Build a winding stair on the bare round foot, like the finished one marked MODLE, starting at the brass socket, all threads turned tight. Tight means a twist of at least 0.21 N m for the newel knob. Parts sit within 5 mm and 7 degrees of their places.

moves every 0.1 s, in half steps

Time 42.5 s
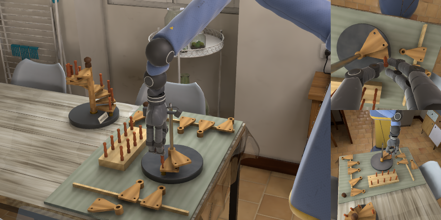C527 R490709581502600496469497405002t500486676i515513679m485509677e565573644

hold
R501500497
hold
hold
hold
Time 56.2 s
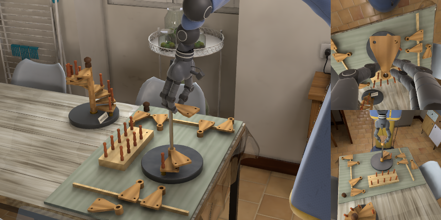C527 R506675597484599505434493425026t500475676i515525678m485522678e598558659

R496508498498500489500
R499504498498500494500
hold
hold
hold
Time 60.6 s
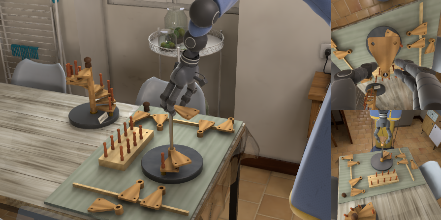C527 R506676596476596514432494427039t500468677i515530678m485531678e596556657

Rt500512500i500488500m500488500
Rt500502500i500499500m500488500
Rt500504498i500496498m500499499
Rt500509496i500491496m500498498
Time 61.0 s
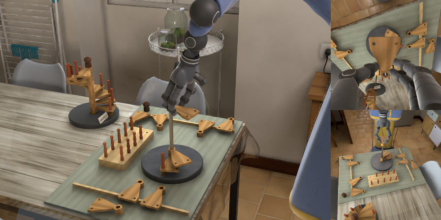C527 R506676596476596514432494427028t500473677i515526679m485520679e596556657

hold
hold
Rt500510497i500490497m500496498
Rm500496499
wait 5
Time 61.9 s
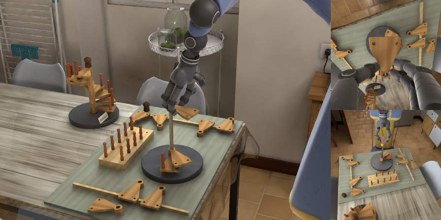C527 R506676596476596514432494427026t500475676i515525678m485521677e596556657

R501496497498498497500
R499494498494496495500
R498494501491496494500
R498494501490496492500
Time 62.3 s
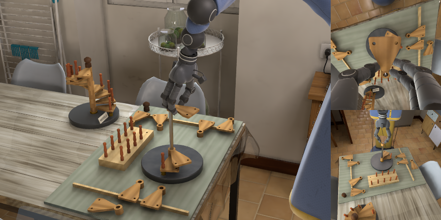C527 R506676597479597509433493426026t500475676i515525678m485521677e597557658

R500498500493496493500
R499506498494496495500
R499524498
R501542497500498500500
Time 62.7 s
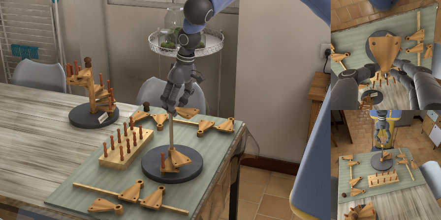C527 R506678597483598505435492425026t500475676i515525678m485521677e598560660

R501562497e480538506
R502572496501500502500e478542508
R501578497t500510497i500489497m500497499e478550510
R501578497t500511497i500488497m500496499
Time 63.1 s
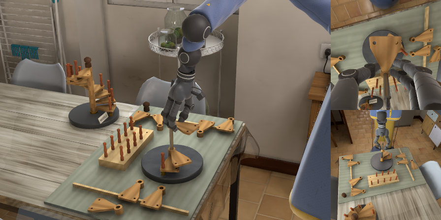C527 R506695597482598505435492425025t500475676i515525678m485520677e593568661

R501578497t500513496i500487496m500495498
R502578496i500486496m500494498
R502572496e479554505
R501562497e482544502
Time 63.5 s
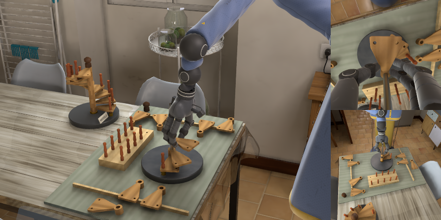C527 R506711597482598505435492425025t500476676i515526678m485520677e588579663

R501544497
R501524497
R502508499
Rt500508498i500489497m500498500
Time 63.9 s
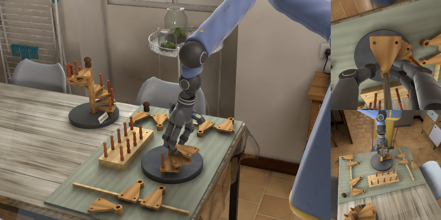C527 R506716597482598505435492425025t500476676i515525678m485520677e586584663

hold
R501498497t500509497
hold
hold
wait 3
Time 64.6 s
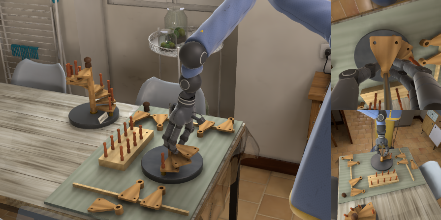C527 R506716597482598505435492425025t500475676i515526678m485521678e586584663

R501498497502498499500
hold
R501498497500498500500
hold
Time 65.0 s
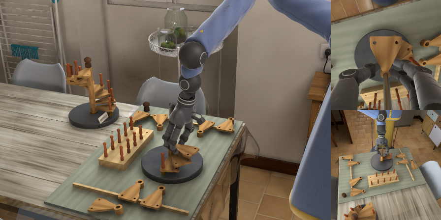C527 R506717597482598506436493424025t500475676i515526678m485521678e586584663

hold
hold
Rt500504499i500494499m500499500
Rt500499500i500499500m500499500
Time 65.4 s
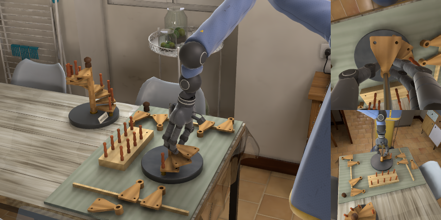C527 R506717597482598505436492424026t500475676i515526679m485521678e586584663

Rt500498500i500501500m500502500
Rt500497500i500503500m500503500
Rt500497500i500504500m500504500
Rt500497500i500504500m500504500
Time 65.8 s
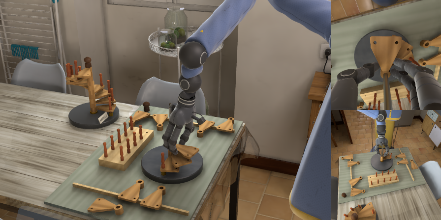C527 R506717597482598505436492424033t500471677i515530679m485524678e586584663

Ri500501499m500505500
Rt500498500m500504500
Rm500503500
hold
R501490497m500501500
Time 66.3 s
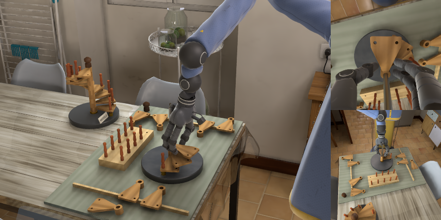C527 R506717597482598505436492424038t500469677i515530678m485529678e586584663

R501474497
R499458496
R499450491e508470494
R491452472e490468482
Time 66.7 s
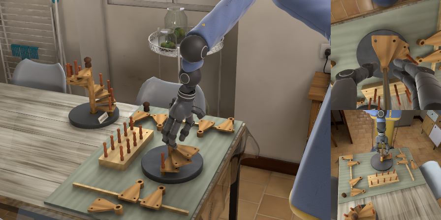C527 R506710597482598505436492424038t500469677i515530678m485529678e588579663

R474462445501504497500e456478465
R450474427498508494500e428488448
R423486424497512492500e411498435
R405494444496514491500e413508434
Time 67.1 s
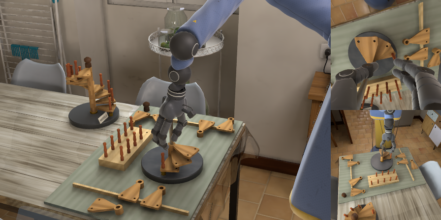C527 R496704584485599505432494427038t500469677i515530678m485529678e574575652

R395500475496516491500e424518443
R392502516497518492500e442524458
R393508552497518492500e454530468
R402512584494518492500e468534481
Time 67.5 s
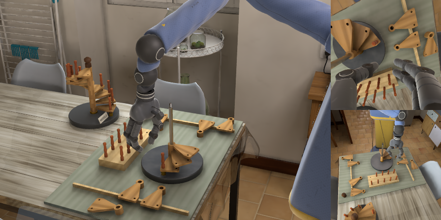C527 R477705584492600504424497435038t500469677i515530678m485529678e561579642

R416514607494520492500e476536490
R438516608495518493500e485532496
R461516595498512497500
R478516574500506500500
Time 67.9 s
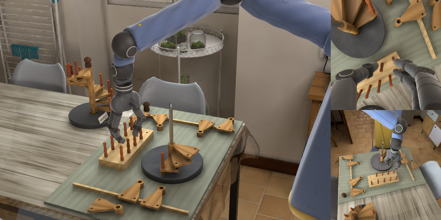C527 R460709608500600499416500446038t500469677i515530678m485529678e557585641

R490514546
R495512525503502501500
R500508510
R499506503
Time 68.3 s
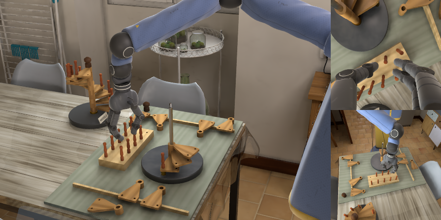C527 R458712615500600500415500448038t500469677i515530678m485529678e557587642

R502502499
hold
hold
hold
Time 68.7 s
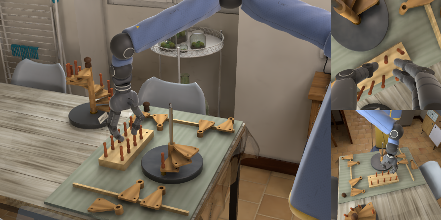C527 R459713615500600500415500448038t500469677i515530678m485529678e557588642

hold
R500512500t500505500i500495500m500495500
R499524503
R499532503t500505500i500495500
